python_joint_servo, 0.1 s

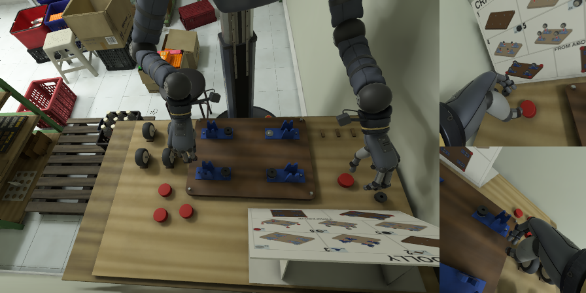R joints -11 31 -6 122 7 -76 40, 428 -314 924, 0 0 -100, 95 -33 0, 12, tips 15 33 125, 24 61 126, 6 60 126, -10 40 66, -21 39 59. L joints 26 12 -26 81 6 -56 38, 651 134 921, 16 -19 -97, -98 -15 -14, 44, tips 15 -17 125, 23 -76 125, 6 -76 125, -10 -40 67, -21 -39 60. Torso joints 841. Camera 801 -253 1548, -51 4 -86, 25 96 -11
right.servo_j([-0.187, 0.540, -0.097, 2.131, 0.116, -1.321, 0.694])
right.gripper.move(0.012)
right.move_thumb(0.015, 0.033, 0.125)
right.move_index(0.024, 0.061, 0.126)
right.move_middle(0.006, 0.060, 0.126)
right.move_ring(-0.010, 0.040, 0.066)
right.move_little(-0.021, 0.039, 0.059)
left.servo_j([0.454, 0.209, -0.449, 1.411, 0.100, -0.977, 0.670])
left.gripper.move(0.044)
left.move_thumb(0.015, -0.017, 0.125)
left.move_index(0.023, -0.076, 0.125)
left.move_middle(0.006, -0.076, 0.125)
left.move_ring(-0.010, -0.040, 0.067)
left.move_little(-0.021, -0.039, 0.060)
torso.move(0.841)

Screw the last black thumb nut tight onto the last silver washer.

right.servo_j([-0.188, 0.541, -0.097, 2.130, 0.117, -1.319, 0.694])
left.servo_j([0.521, 0.215, -0.522, 1.350, 0.018, -1.046, 0.894])
left.gripper.move(0.045)
left.move_middle(0.006, -0.077, 0.125)
